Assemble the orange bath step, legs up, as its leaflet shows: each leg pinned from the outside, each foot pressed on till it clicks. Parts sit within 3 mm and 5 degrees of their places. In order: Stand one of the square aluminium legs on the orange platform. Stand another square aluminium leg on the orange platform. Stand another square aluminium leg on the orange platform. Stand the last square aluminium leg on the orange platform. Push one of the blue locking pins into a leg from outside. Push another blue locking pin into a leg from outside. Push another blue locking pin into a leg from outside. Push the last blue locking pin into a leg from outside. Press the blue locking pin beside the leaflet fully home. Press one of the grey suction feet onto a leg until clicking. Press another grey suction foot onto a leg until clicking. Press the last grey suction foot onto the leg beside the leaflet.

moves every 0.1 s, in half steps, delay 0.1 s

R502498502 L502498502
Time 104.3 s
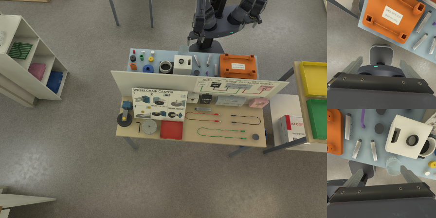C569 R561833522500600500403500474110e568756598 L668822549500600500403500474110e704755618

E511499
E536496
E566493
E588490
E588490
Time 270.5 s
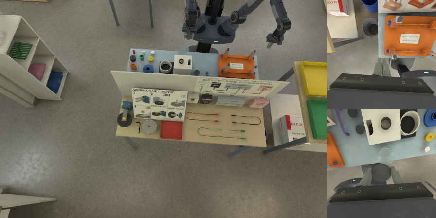C569 R559826524500600500400500509052e544755600 L723832515500600500400500509002e700758589

B503537578
B503537579
B503535576
B503533571
B503530564
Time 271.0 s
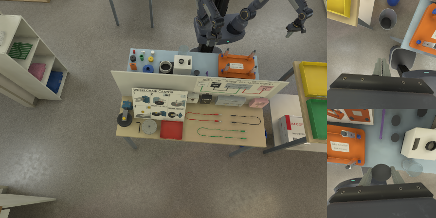C569 R601826510500600500401500484052e570755578 L762832543500600500401500484002e723758610

B503525554
B503520543
B502514530
B501508517
hold
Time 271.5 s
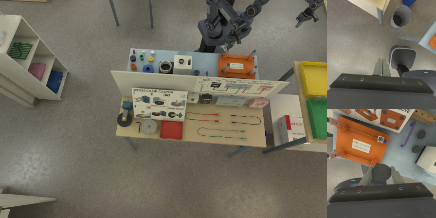C569 R630826507500600500405500468052e585755570 L783832565500600500405500468002e732758623

hold
hold
hold
hold
R524504505500510500500
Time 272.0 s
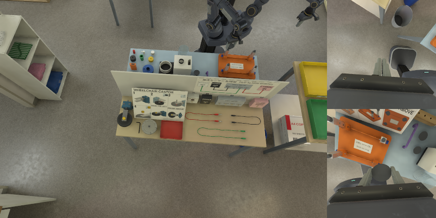C569 R630826507500600500405500468052e585755570 L783832565500600500405500468002e732758623

R552510509500520500500
R577516515500526500500
R589518515500532500500
R597520518500534498500 L498498502
R601520518500536498500
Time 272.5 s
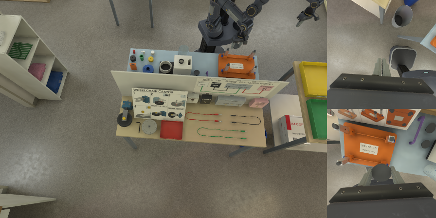C569 R650830510500600501400500492052e596755564 L783832565500600500405500468002e732758623

R597520516498536498500
R597520516500536500500
R599520516500536500500
R597518516500534498500
R597520518498534498500
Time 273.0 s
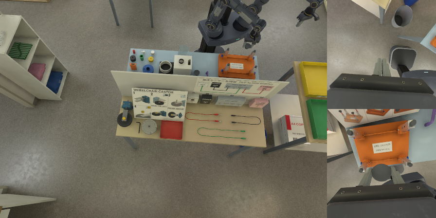C569 R676836514499600500403499524052e615756559 L783832565500600500405500468002e732758623

R591518516498534498500
R571514512500526498500
R552510509500518498500
R526504506500510498500
hold
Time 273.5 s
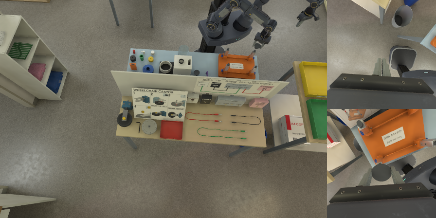C569 R693839517500600500410500543052e629760558 L784832565500600500405500468002e732758623

hold
hold
hold
R498512506
R500526508
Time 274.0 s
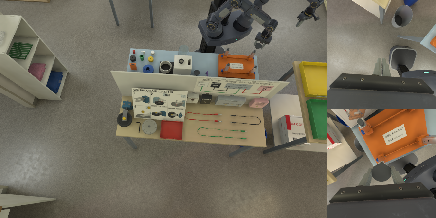C569 R693839517501600500410500544052e629760558 L783832565500600500405500468002e732758623

R501540512500500502500
R503542510
R502540508
R498530504
R496522502
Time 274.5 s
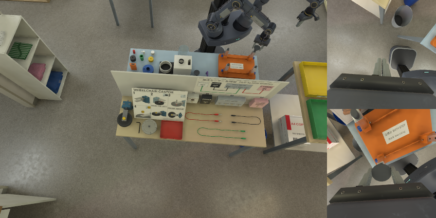C569 R694850519499600500410499544052e633761557 L784832565500600500405500468002e732758623

R498518502
R498516502
R498514502
R496516500
R498516500
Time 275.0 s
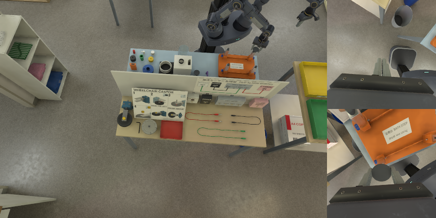C569 R694855519500600500410500544052e634762556 L784832565500600500405500468002e732758623

R498516502
R498522502
R496524502
R496526502500500500500
hold
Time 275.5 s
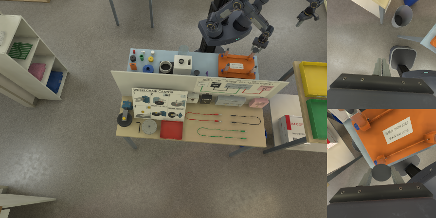C569 R694855519500600500410500544052e635762556 L783832565500600500405500468002e732758623

hold
R496516500
R496506502
R496498502
R496492502
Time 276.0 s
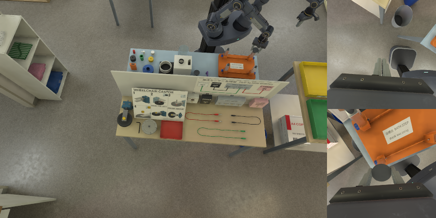C569 R694855519500600500410500544052e634762556 L784832565500600500405500468002e732758623

hold
hold
R498494502
hold
hold
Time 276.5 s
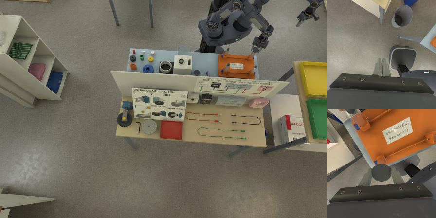C569 R694855519500600500410500544052e634762556 L784832565500600500405500468002e732758623

R498494502500500500520
hold
hold
hold
hold
hold
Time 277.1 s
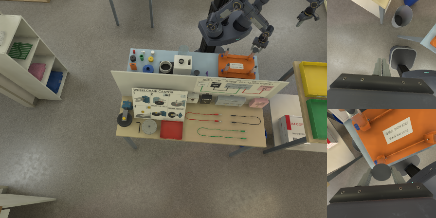C569 R694854519500600500410500544072e634762556 L783832565500600500405500468002e732758623

hold
R494482500
R492454500
R464446494498502502500
R425468483496506504500
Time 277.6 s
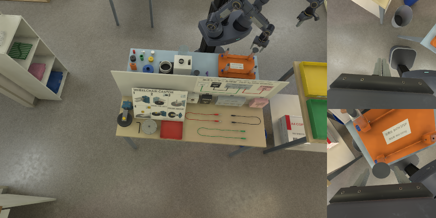C569 R692847518500600499410500544072e630760558 L784832565500600500405500468002e732758623

R395488474494508506500
R386496471492508506500
R385498473492508506500
R385498473494508506500
R384498471494510506500
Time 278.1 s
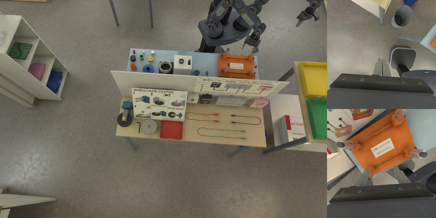C569 R664846511495600493414499551072e612755561 L783832565500600500405500468002e732758623

R384500471492510506500
R387504473492508506500
R385508473494508508500
R385514473494508508500
R385522473492508506500
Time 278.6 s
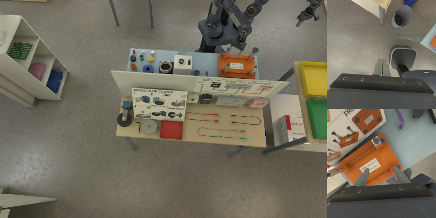C569 R637847503490599488418498557072e597754565 L783832565500600500405500468002e732758623

R389528473492508506500
R393532473494508506500
R395538474494508506500
R395542476492508506500
R393544475492508506500
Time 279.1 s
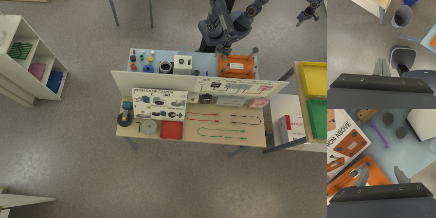C569 R609856496485597483422499563072e591755565 L783832565500600500405500468002e732758623

R395544476492508506500
R397544476494508506500
R395544476494508506500
R397546476492508506500
R401548476492508506500
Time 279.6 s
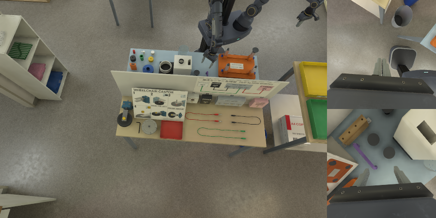C569 R582868489479595478427499568072e592757556 L783832565500600500405500468002e732758623

R425550481494506504500
R459552489
R486540497
hold
R500502502
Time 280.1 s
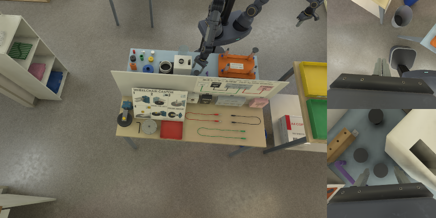C569 R569880485476594476429500570072e593762546 L783832565500600500405500468002e732758623

hold
hold
R500508500
R502524498
R504536498
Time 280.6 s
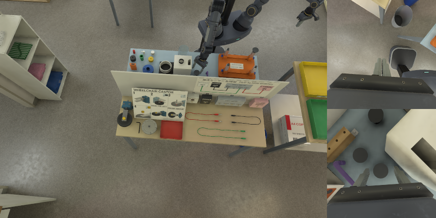C569 R569881485476594476429500570072e594763544 L783832565500600500405500468002e732758623

R504540498
R502536500
R500532502
R500522502
hold
